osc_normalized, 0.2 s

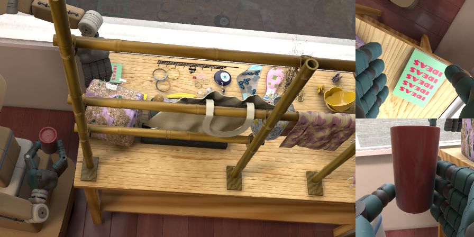R 216 87 725, -8 100 2, 99 9 -8, 60, tips 0 -44 180, 43 42 183, 14 42 183, -14 42 183, -43 42 183. L 318 425 832, -2 -12 -99, -56 83 -9, 103, tips 0 66 180, 43 -63 183, 14 -63 183, -14 -63 183, -43 -63 183. Camera 646 -526 2448, 3 44 -90, 98 15 11

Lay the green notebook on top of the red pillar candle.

[0.000, 0.000, 0.000, 0.000, 0.000, 0.000, 0.42, 0.000, 0.000, 0.000, 0.000, 0.000, 0.000, 0.000, 0.000, 0.000, 0.000, 0.000, 0.000, 0.000, 0.000, 0.000, 0.180, 0.092, 0.004, 0.055, -0.023, -0.212, -0.33, 0.000, 0.000, 0.000, 0.000, 0.000, 0.000, 0.000, 0.000, 0.000, 0.000, 0.000, 0.000, 0.000, 0.000, 0.000]
